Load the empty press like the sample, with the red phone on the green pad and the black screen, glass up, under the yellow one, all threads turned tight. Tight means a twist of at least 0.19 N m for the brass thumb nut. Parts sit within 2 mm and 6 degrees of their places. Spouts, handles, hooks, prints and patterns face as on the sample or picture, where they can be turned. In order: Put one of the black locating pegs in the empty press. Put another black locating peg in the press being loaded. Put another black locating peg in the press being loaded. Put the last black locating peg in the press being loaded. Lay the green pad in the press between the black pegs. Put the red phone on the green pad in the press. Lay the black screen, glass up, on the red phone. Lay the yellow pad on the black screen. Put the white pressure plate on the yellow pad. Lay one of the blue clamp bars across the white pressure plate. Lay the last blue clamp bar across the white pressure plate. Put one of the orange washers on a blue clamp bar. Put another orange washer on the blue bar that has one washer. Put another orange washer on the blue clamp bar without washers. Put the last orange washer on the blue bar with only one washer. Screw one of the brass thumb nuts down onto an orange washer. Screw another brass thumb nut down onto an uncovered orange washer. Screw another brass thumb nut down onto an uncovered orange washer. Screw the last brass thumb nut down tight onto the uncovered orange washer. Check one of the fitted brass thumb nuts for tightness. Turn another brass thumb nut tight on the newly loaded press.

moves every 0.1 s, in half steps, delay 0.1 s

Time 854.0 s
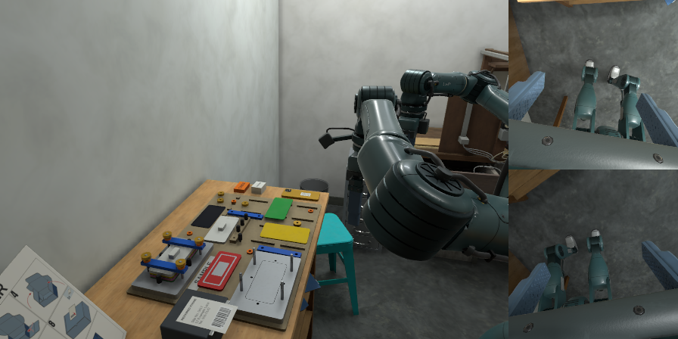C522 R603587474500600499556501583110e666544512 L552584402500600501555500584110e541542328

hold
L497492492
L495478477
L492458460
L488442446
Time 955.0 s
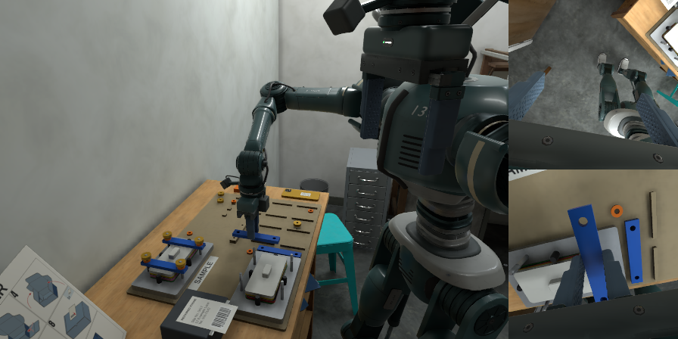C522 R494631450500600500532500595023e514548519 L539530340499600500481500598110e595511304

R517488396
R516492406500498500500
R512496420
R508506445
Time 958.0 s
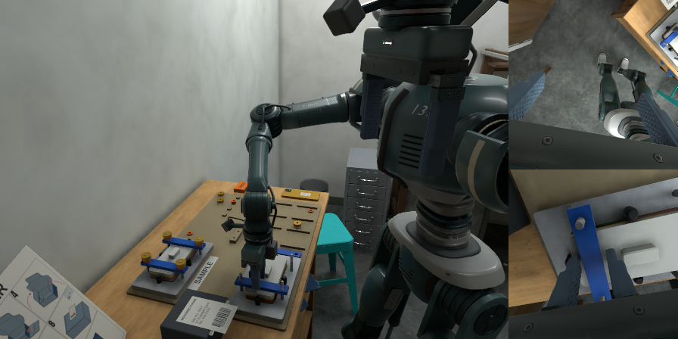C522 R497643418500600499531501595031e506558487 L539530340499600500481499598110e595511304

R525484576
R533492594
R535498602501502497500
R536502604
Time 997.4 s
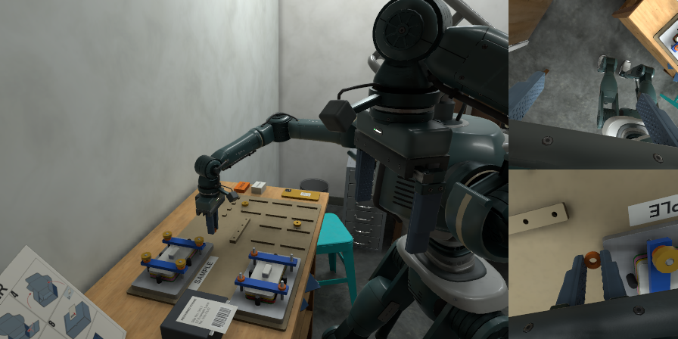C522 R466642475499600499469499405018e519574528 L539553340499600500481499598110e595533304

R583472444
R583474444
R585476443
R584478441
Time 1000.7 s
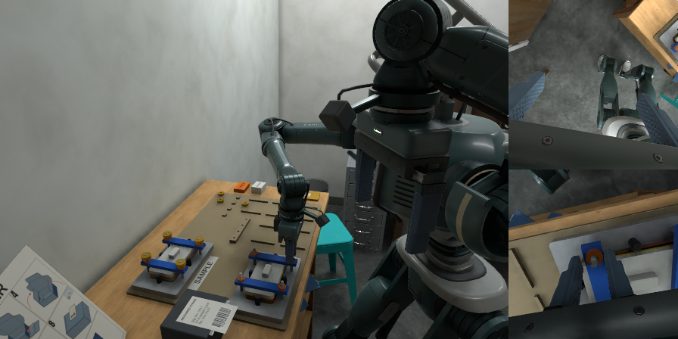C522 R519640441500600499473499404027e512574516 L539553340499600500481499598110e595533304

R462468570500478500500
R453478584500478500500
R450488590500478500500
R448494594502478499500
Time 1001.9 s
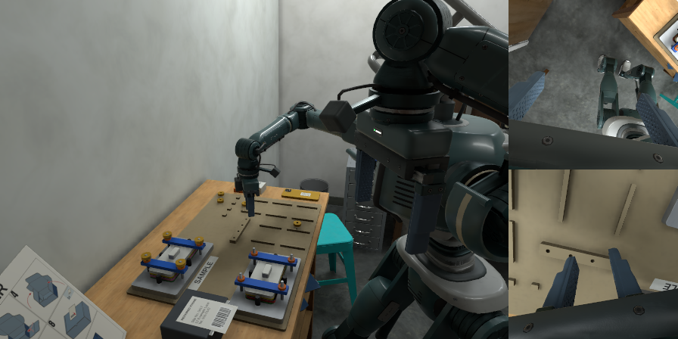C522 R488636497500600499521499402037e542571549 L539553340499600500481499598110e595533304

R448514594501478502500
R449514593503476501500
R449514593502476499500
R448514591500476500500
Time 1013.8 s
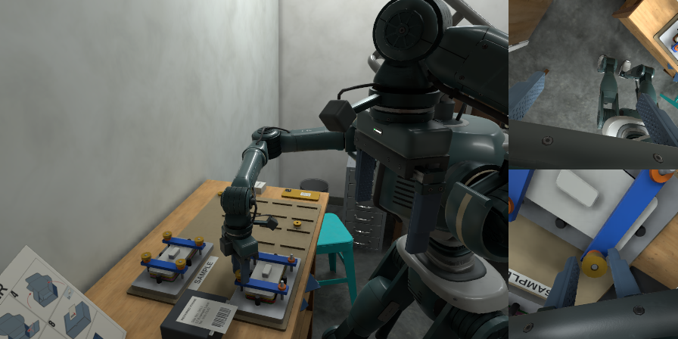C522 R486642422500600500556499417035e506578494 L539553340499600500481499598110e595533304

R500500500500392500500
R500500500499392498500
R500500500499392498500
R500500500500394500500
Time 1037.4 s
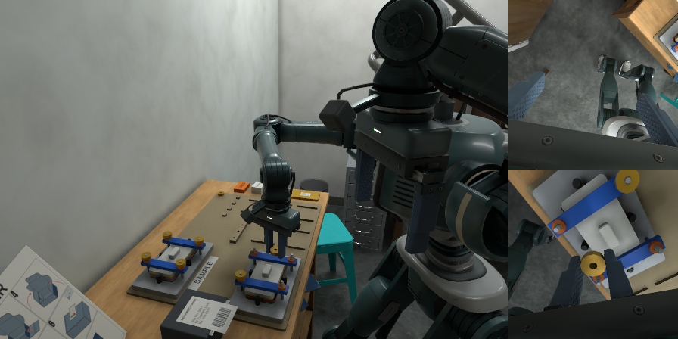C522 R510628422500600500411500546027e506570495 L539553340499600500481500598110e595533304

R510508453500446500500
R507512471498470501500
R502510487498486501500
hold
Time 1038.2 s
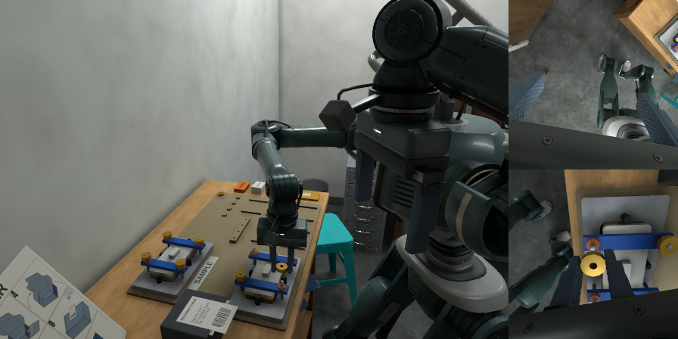C522 R512631413500600499401500512027e505571488 L539553340499600500481499598110e595533304

R502546503
R500538500
R500528500
R500522500
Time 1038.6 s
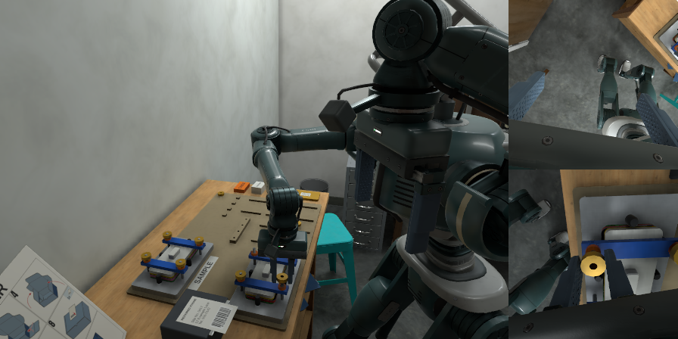C522 R512640413500600499401500512027e505576488 L539553340499600500481499598110e595533304

R501514502
R501506502502500499500
hold
hold
R501502502500546500500
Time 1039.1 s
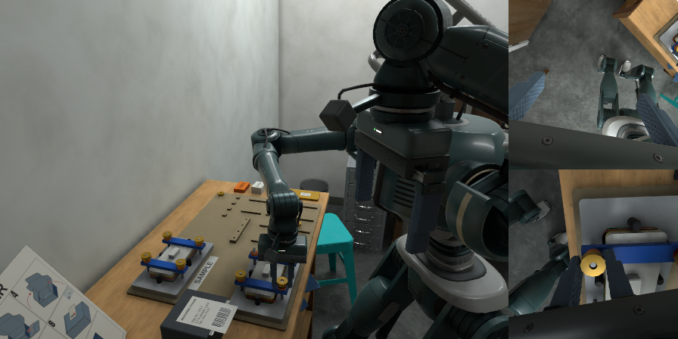C522 R512642413500600500401500512027e505577487 L539553340499600500481499598110e595533304

R501502502500594500500
R501502502500612500500
R501502502500612500500
R501502502500614500500
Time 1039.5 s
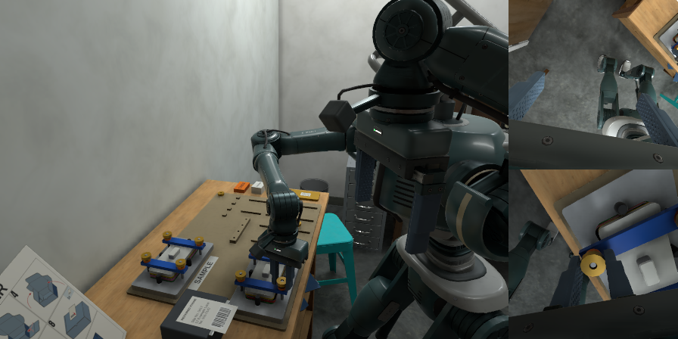C522 R512642413500600500421500561027e506578488 L539553340499600500481499598110e595533304

R501502502500616500500
R501502502500614500500
R501502502500614500500
R501502502500614500500e501506502
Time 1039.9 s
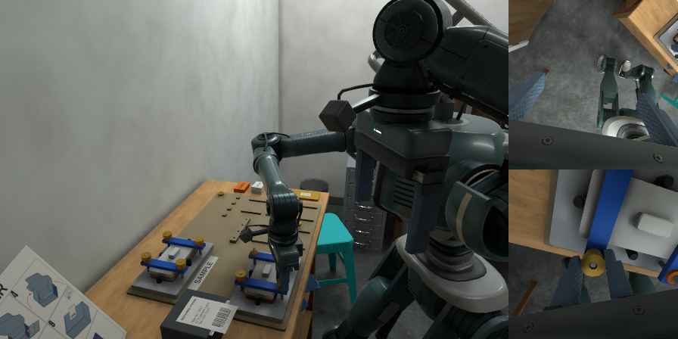C522 R512642413500600500492500600027e506581488 L539553340499600500481499598110e595533304

R501502502498614501500
R501502502498614501500
R501502502500614500500
R501502502500614500500
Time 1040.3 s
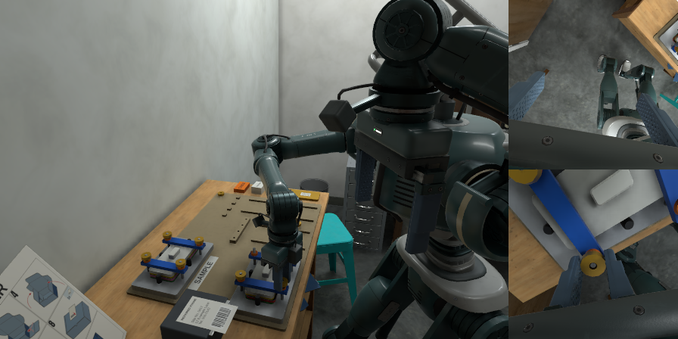C522 R512642413500600500575500566027e506583488 L539553340499600500481499598110e595533304

R501502502500614500500
R501502502500614500500
R501502502500614500500
R501502502500612500500
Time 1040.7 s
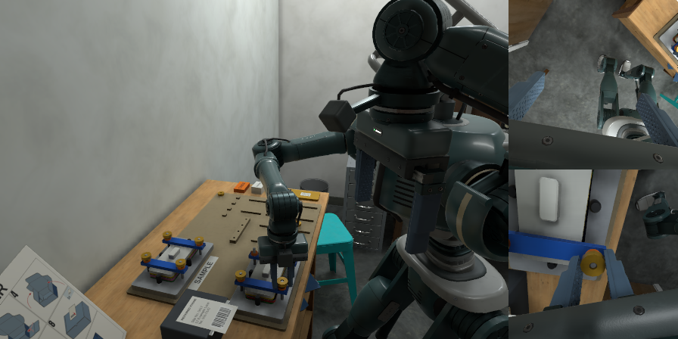C522 R512642413501600500599499488027e507587488 L539553340499600500481499598110e595533304

R501502502500614500500
R501502502500614500500
R501502502500614500500
R501502502501614502500
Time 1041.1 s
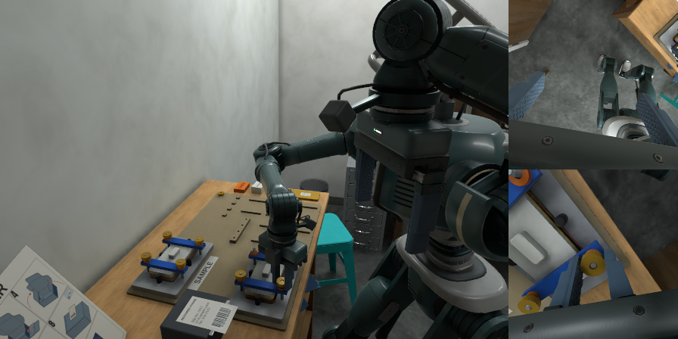C522 R512642413501600500566499425027e508589488 L539553340499600500481499598110e595533304

R501502502501614502500e503512498
R501502502500612500500
R501502502500614500500
R500500500500614500500
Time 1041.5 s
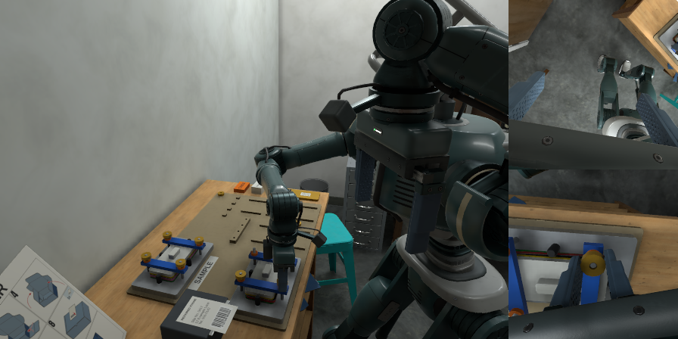C522 R512642413500600500489500401027e509593488 L539553340499600500481499598110e595533304

R500500500500614500500
R500500500498614501500
R500500500498606501500
R500500500500566500500
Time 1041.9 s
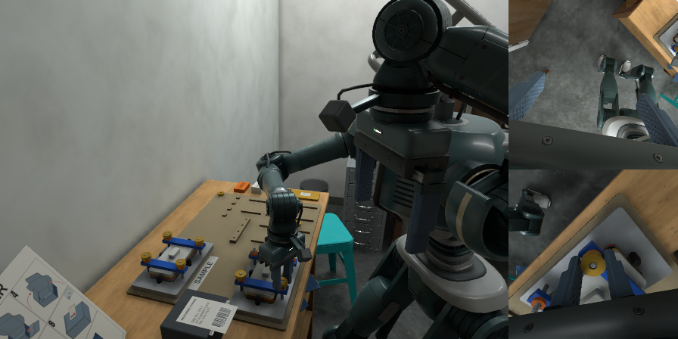C522 R512642413500600500419500442027e510597488 L539553340499600500481499598110e595533304

R500500500500526500500
hold
hold
R500500500500456500510
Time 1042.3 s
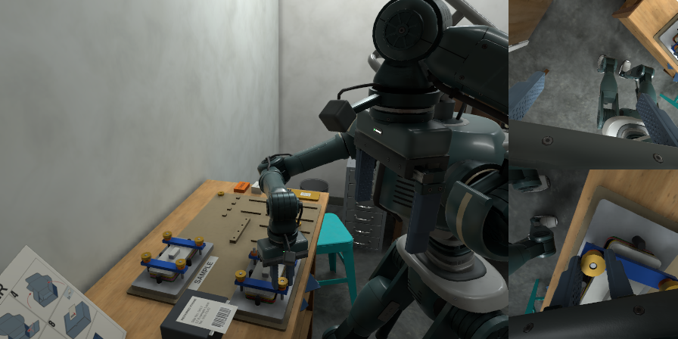C522 R512642413501600500405500469027e511599487 L539553340499600500481499598110e595533304

R500500500500412500509
R500500500500394500500
R501500502500394500500
R500500500500394500500
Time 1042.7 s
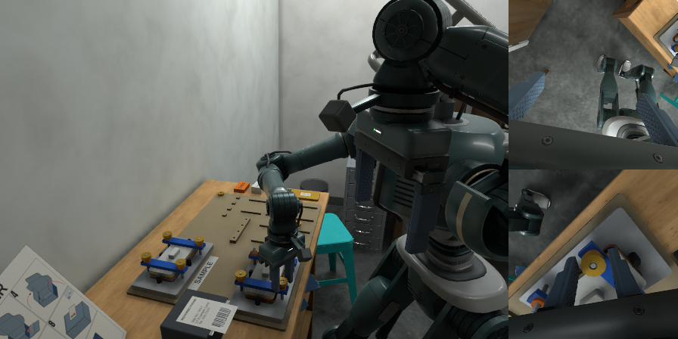C522 R512642413500600500440500420036e509595488 L539553340499600500481499598110e595533304

R500500500500396500500
R500500500500396500500
R500500500500394500500
R500500500502394499500
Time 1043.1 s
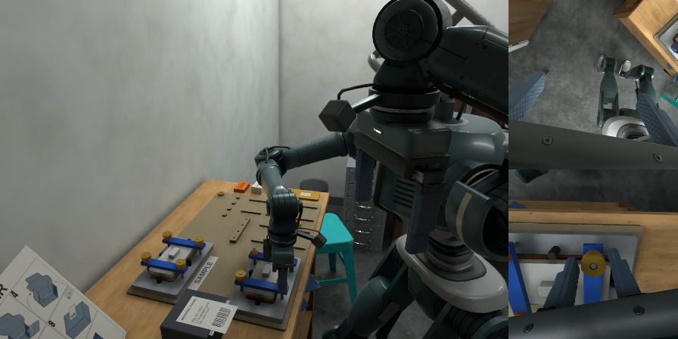C522 R512642414500600500513500401036e508591488 L539553340499600500481499598110e595533304

R500500500502394499500
R500500500500394500500
R500500500500394500500
R500500500500396500500
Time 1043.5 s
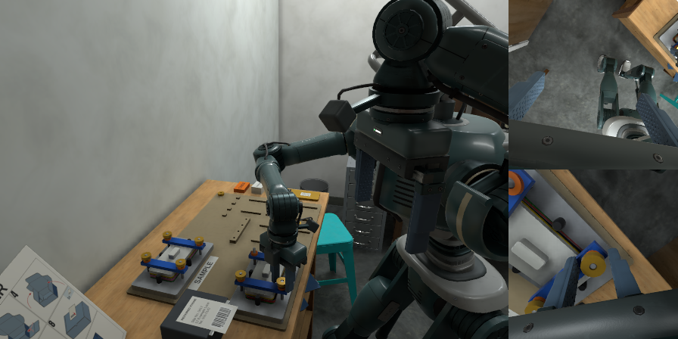C522 R512642413500600500573500432036e507588488 L539553340499600500481499598110e595533304

R500500500500396500500
R500500500500394500500
R501500502502394499500
R500500500501394497500
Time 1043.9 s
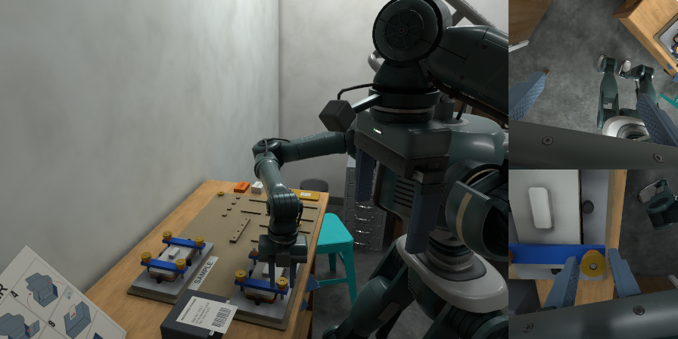C522 R512642413500600500600500503036e507585488 L539553340499600500481499598110e595533304

R499500498499396498500
R500502500500394500500
R501500502500394500500
R500498500500394500500
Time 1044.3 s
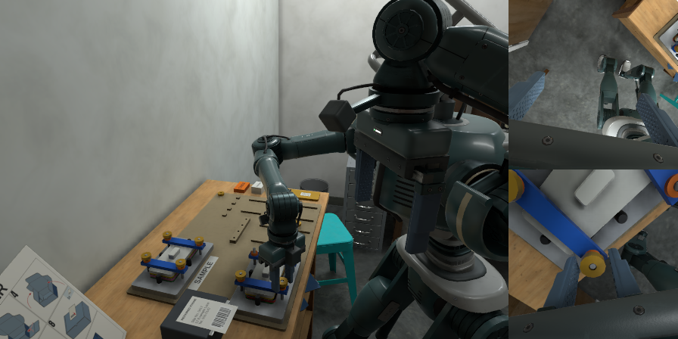C522 R512642413500600500569500573036e506583488 L539553340499600500481499598110e595533304

R498500501500396500500
R500502500502394499500
R500500500502394499500
R500500500500394500500
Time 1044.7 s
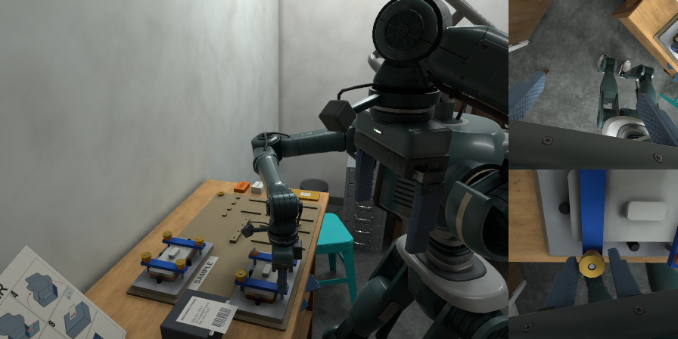C522 R512642414500600500498500600036e506580488 L539553340499600500481499598110e595533304

R500500500500396500500
R500500500500394500500
R500500500500394500500
R500500500502394499500
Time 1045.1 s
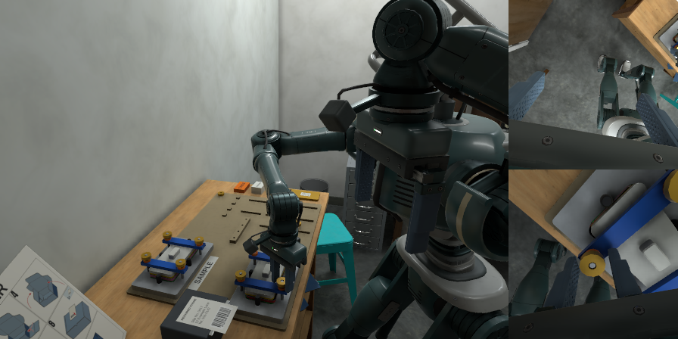C522 R512642413500600500428500569036e506578488 L539553340499600500481499598110e595533304

R500500500502402499487
R500500500500438500500
R500500500500486500500
R500500500500542500500
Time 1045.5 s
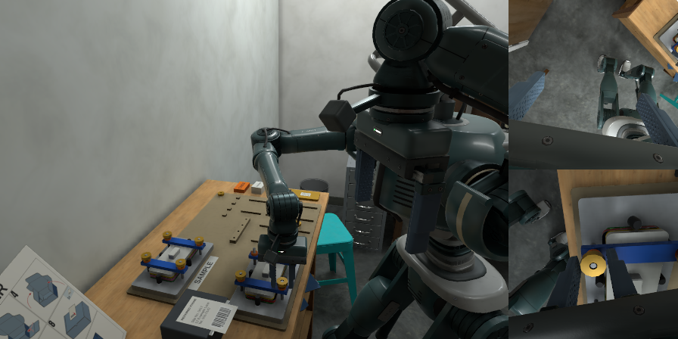C522 R512642413500600500401500510026e505577487 L539553340499600500481499598110e595533304

R500500500500584500500
R500500500500602500500
R500500500500606500500
R500500500498606501500
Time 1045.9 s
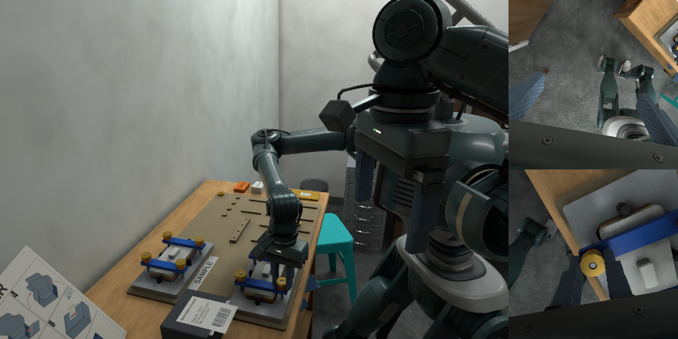C522 R512642413501600500423500564025e506578487 L539553340499600500481499598110e595533304

R498500501498606501500
R498500501500606500500
R498500501500606500500
R498500501500606500500
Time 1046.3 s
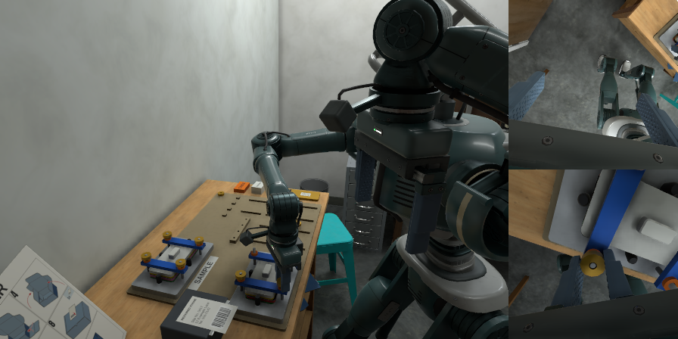C522 R512642413501600500491500600025e506581488 L539553340499600500481499598110e595533304

R498500501500606500500
R499500503501606502500
R499500503501606502500
R499500503500606500500
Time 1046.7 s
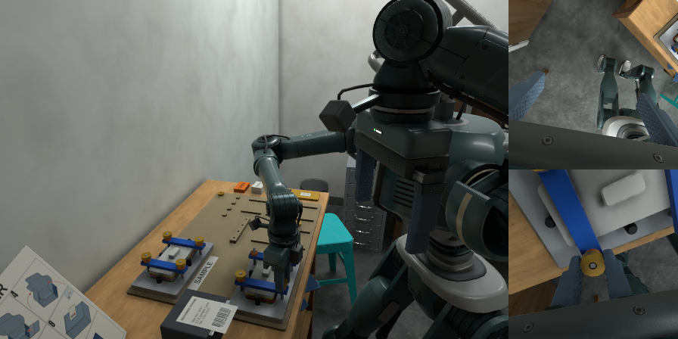C522 R512642413500600500564500577025e506583488 L539553340499600500481499598110e595533304

R499500503500606500500
R499500503500606500500
R499500503501606502500e501506502
R500500504501606502500
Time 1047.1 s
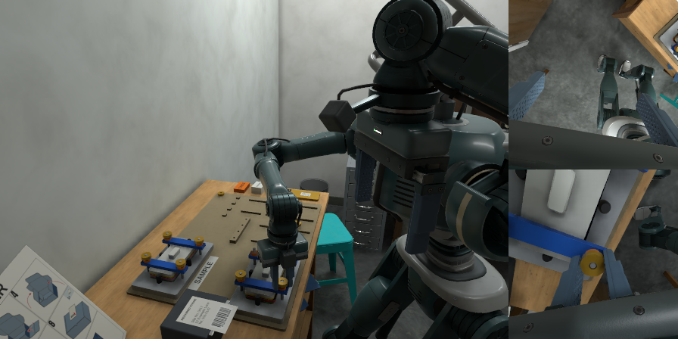C522 R512642413501600500598499520025e507586488 L539553340499600500481499598110e595533304

R500500504500606500500
R502500503500606500500
R502500503500606500500
R502500503500606500500
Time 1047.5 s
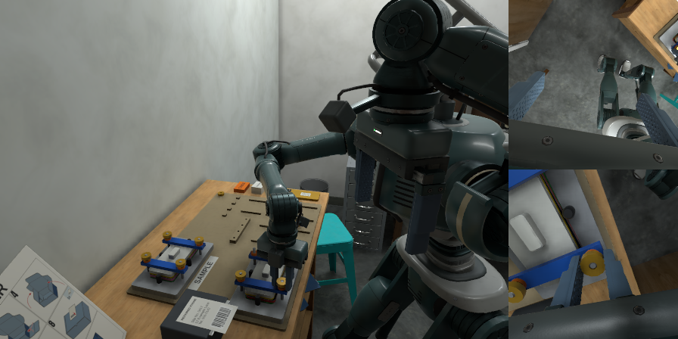C522 R512642413500600499583499445025e507588488 L539553340499600500481499598110e595533304

R502500503502604499500
R504500502502606499500
R503500501500606500500
R503500501500606500500
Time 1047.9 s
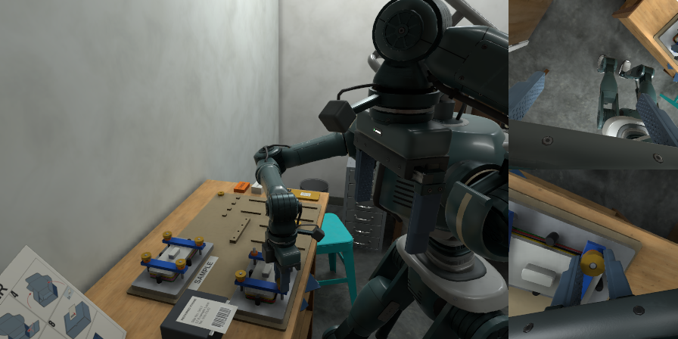C522 R511643413500600500520500402025e508592488 L539553340499600500481499598110e595533304

R503500501500606500500
R503500501500606500500e503512498
R503500501500604500500
R502500499500604500500
